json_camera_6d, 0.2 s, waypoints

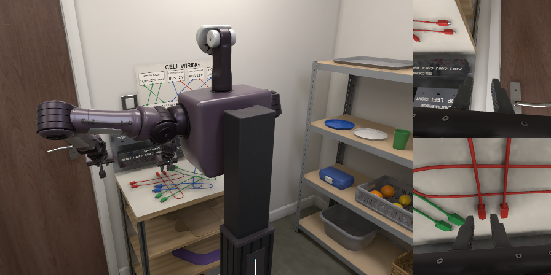R -233 176 1637, -22 63 75, -89 18 -41, 25. L -470 118 1324, -21 34 92, -96 12 -27, 29. Base. Camera 792, -2 -93 -36
{"right": {"position": [-0.233, 0.176, 1.637], "rotation": [0.395, 0.755, -0.523, -0.893, 0.180, -0.413], "gripper": 0.025}, "left": {"position": [-0.470, 0.118, 1.324], "rotation": [0.203, 0.933, -0.296, -0.956, 0.123, -0.268], "gripper": 0.029}, "base": [0.000, 0.000, 0.000]}

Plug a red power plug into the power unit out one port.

{"right": {"position": [-0.236, 0.187, 1.648], "rotation": [0.395, 0.756, -0.522, -0.892, 0.181, -0.414], "gripper": 0.025}, "left": {"position": [-0.470, 0.118, 1.324], "rotation": [0.203, 0.933, -0.296, -0.956, 0.123, -0.268], "gripper": 0.029}, "base": [0.000, 0.000, 0.000]}
